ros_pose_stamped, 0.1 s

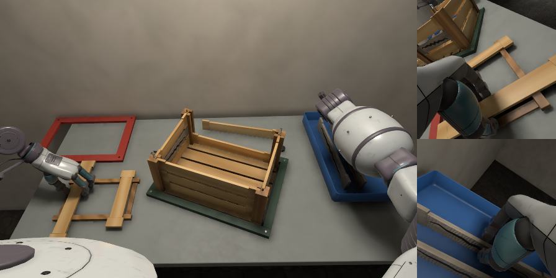R 978 -388 43, 6 -1 -100, 36 -93 3, 7, tips 22 42 153, 30 69 155, 6 69 155. L 499 450 26, 0 0 -100, -36 93 0, 42, tips 22 -26 153, 30 -89 155, 6 -89 154. Base. Camera 191 -175 764, 65 28 -71, 36 -93 -3
right_pose: {position: {x: 0.9779, y: -0.3884, z: 0.0429}, orientation: {x: 0.983, y: 0.182, z: 0.030, w: 0.009}}
right_gripper: {position: 0.0070}
right_thumb: {thumb_x: 0.0215, thumb_y: 0.0419, thumb_z: 0.1532}
right_index: {index_x: 0.0296, index_y: 0.0692, index_z: 0.1553}
right_middle: {middle_x: 0.0064, middle_y: 0.0694, middle_z: 0.1546}
left_pose: {position: {x: 0.4986, y: 0.4497, z: 0.0264}, orientation: {x: -0.185, y: 0.983, z: 0.000, w: 0.001}}
left_gripper: {position: 0.0421}
left_thumb: {thumb_x: 0.0218, thumb_y: -0.0263, thumb_z: 0.1530}
left_index: {index_x: 0.0298, index_y: -0.0885, index_z: 0.1545}
left_middle: {middle_x: 0.0057, middle_y: -0.0890, middle_z: 0.1542}
base: {forward: 0.0000, left: 0.0000, turn_left: 0.000}

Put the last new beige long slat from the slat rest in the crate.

right_pose: {position: {x: 0.9779, y: -0.3884, z: 0.0431}, orientation: {x: 0.983, y: 0.182, z: 0.030, w: 0.009}}
right_gripper: {position: 0.0179}
right_thumb: {thumb_x: 0.0215, thumb_y: 0.0349, thumb_z: 0.1532}
right_index: {index_x: 0.0296, index_y: 0.0772, index_z: 0.1543}
right_middle: {middle_x: 0.0064, middle_y: 0.0774, middle_z: 0.1546}
left_pose: {position: {x: 0.4987, y: 0.4500, z: 0.0262}, orientation: {x: -0.184, y: 0.983, z: -0.001, w: 0.001}}
left_gripper: {position: 0.0357}
left_thumb: {thumb_x: 0.0218, thumb_y: -0.0293, thumb_z: 0.1530}
left_index: {index_x: 0.0298, index_y: -0.0835, index_z: 0.1545}
left_middle: {middle_x: 0.0057, middle_y: -0.0850, middle_z: 0.1542}
base: {forward: 0.0000, left: -0.0001, turn_left: 0.000}
